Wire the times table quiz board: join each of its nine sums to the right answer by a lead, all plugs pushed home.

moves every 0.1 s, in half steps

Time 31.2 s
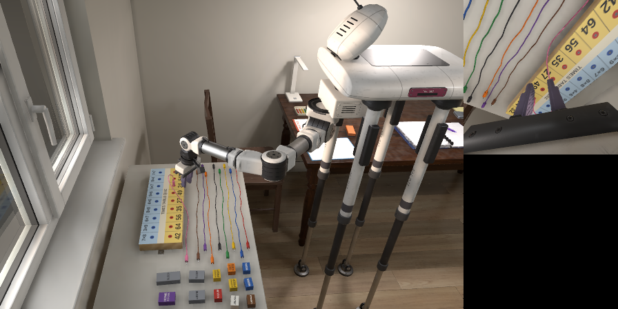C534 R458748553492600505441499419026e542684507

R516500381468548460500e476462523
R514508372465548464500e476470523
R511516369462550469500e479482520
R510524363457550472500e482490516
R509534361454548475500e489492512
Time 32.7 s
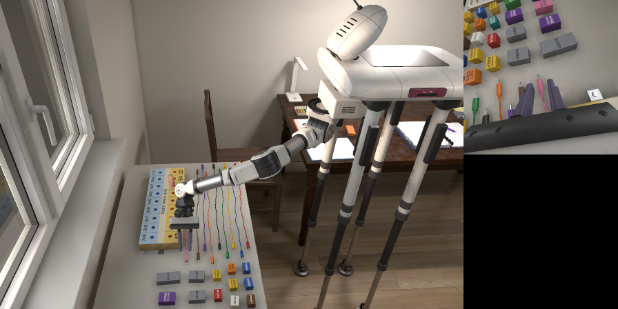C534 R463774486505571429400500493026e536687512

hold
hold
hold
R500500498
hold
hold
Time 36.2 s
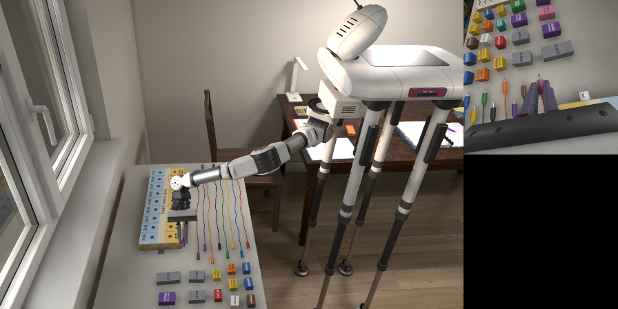C534 R461763489509574433401500486011e535681513

R475374556520476502500e487446520
R472376561521474505500e482452527
R471376565523470505500e478456534
R468378569525468508500e474458541
R467382573526464510500
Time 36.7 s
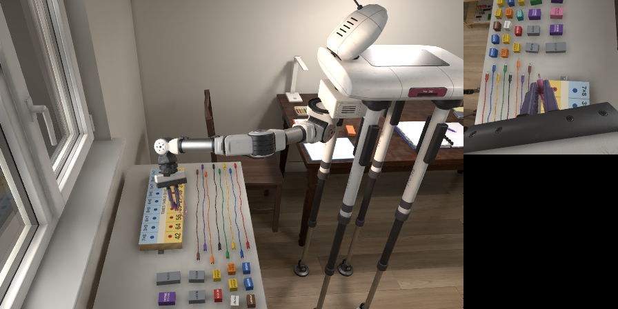C534 R454730505519586453408500462011e531668521

R472386580529460515500
R475392587531456519500
R476402589534452524500e492466525
R472414590533450528500e500470516
R459436581531448534500e503480505
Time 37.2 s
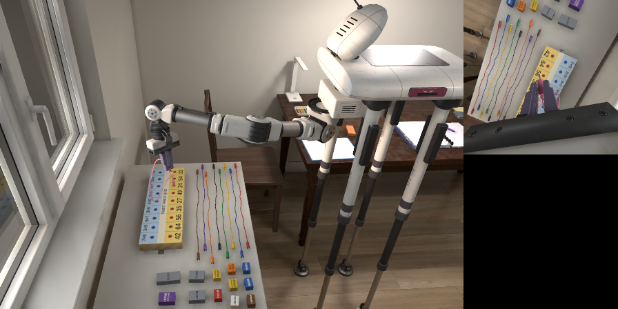C534 R447705525515597483427500432011e527660529

R443458571529448535500e503492503
R425482561526448539500e502502500
R412502554523448542500
R407528549519450545500
R408550543514452548500
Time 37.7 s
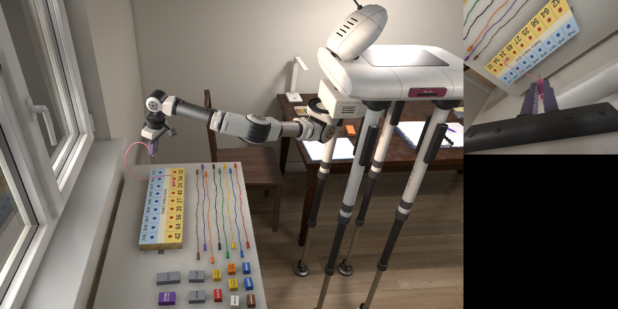C534 R427699543479598506471500404011e526662529

R426582539509452551500e520538455
R449604538507454551500e528540449
R476624536504464546500e529542451
R495634532501476541500
R511640525498488534500
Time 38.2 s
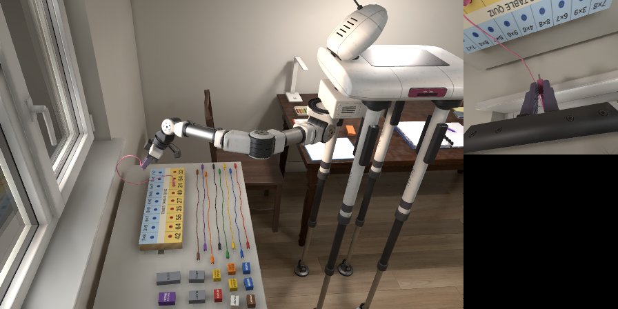C534 R415726552440580495507500400011e531672519

R522640521500496529500e517572471
R529636515500500518500e515576477
R534628512
R531604507e510564492
R525578506e507548497
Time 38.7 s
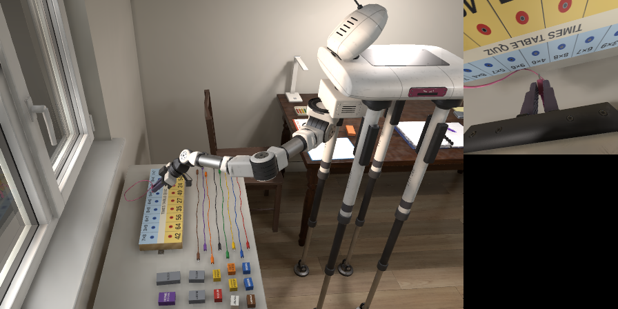C534 R421759556430571494509500400011e535691514

R514542501e504526499
Re502508498
hold
hold
hold
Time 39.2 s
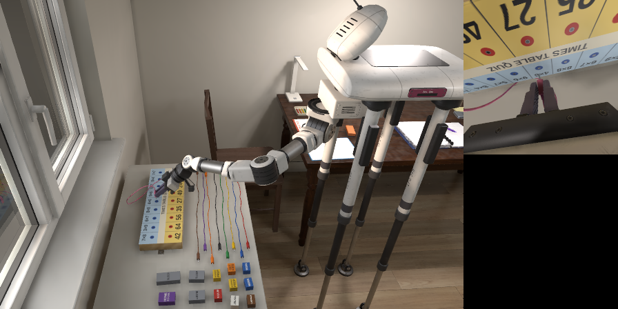C534 R423765556430571494509500400011e536695513

hold
hold
R500504500
R500510498500500502500
R500512498
R500512498500500502500
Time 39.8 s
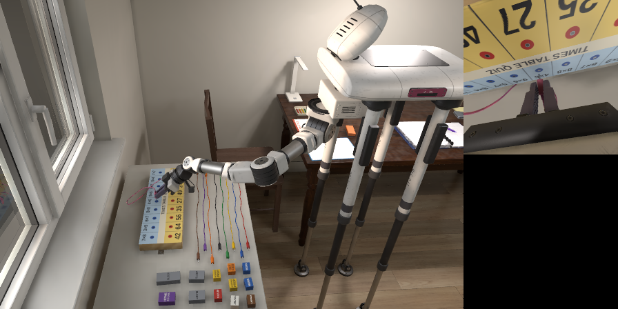C534 R423766556429570494509500400011e536696513

R500510498
R500512498
R500512498
R500512500
R500514500
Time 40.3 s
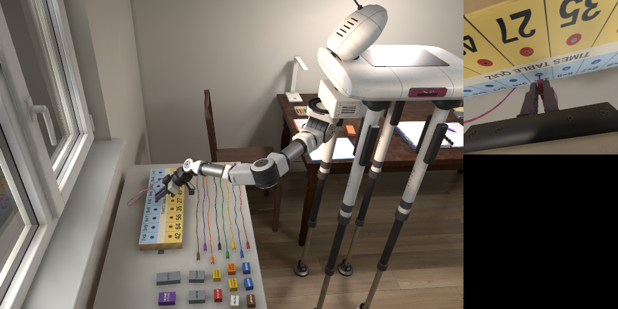C534 R423769556429570493509500400011e536698513

R500516500
R500518500
R500518500e497504503
R500522500e497502503
R500524500
